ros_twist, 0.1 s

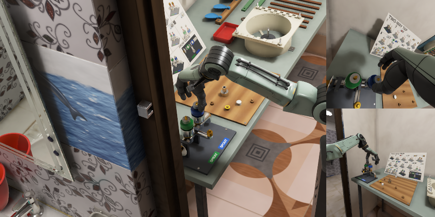R 199 502 147, 0 0 -100, 74 67 0, 62, tips 19 14 148, 31 96 150, 9 96 150, -13 49 79. Camera -1084 283 1347, 71 18 -68, 15 -98 -10

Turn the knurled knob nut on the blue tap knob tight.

twist: {linear: {x: 0.000, y: 0.000, z: 0.000}, angular: {x: 0.00, y: 0.00, z: 0.00}}
gripper: {position: 0.060}
thumb: {thumb_x: 0.000, thumb_y: 0.000, thumb_z: 0.000}
index: {index_x: 0.000, index_y: 0.000, index_z: 0.000}
middle: {middle_x: 0.000, middle_y: 0.000, middle_z: 0.000}
ring: {ring_x: 0.000, ring_y: 0.000, ring_z: 0.000}
